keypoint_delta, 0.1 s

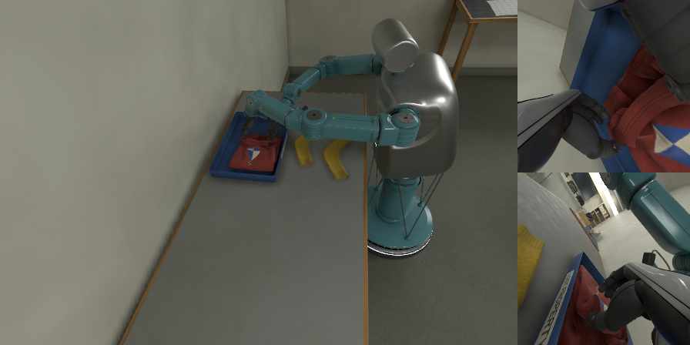R -36 888 1084, -41 87 -27, -35 -42 -83, 42, tips 15 18 124, 21 75 126, 4 75 125. L -174 889 1115, -51 81 -30, -2 -36 -93, 42, tips 15 -18 124, 21 -75 125, 4 -75 125. Base. Camera 962, -9 72 69, 99 12 0

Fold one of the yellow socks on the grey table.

R500491500501499501504505508t500500500 L500491499502505507502499500t500500500i500500500m500500500 B500500500
